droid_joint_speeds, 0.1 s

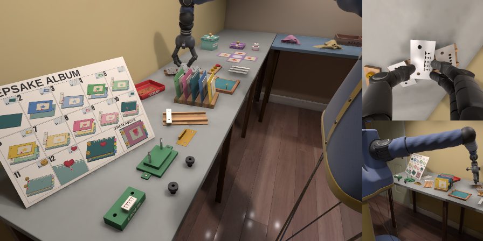R joints 108 55 -126 79 -69 2 100, 849 -657 71, 11 -17 -98, 97 24 7, 35, tips 0 -29 176, 15 28 177, -15 28 177. Torso joints 661. Base. Camera 303 552 509, 36 -77 -54, -90 -43 1

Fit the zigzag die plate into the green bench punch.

[0.39, 0.01, -0.17, 0.07, -0.10, 0.20, -0.55, 0.87, 0.000, 0.000, 0.000, 0.000, 0.000, 0.000, 0.000, 0.000, 0.000, -0.002, 0.000, 0.000, 0.00]
